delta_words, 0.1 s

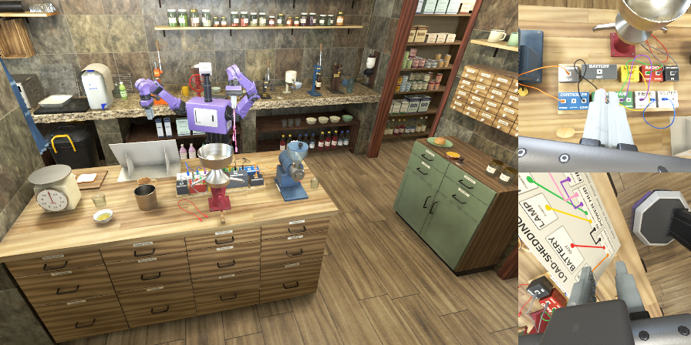R -724 744 1888, 7 100 0, 4 0 100, 27. L -146 614 1747, 2 86 -50, -100 0 -4, 3. Base. Camera 1128, 1 53 85, 100 -1 0

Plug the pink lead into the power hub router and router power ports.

R right 1 up 1 L right 1 away 1 close 3 B500500567
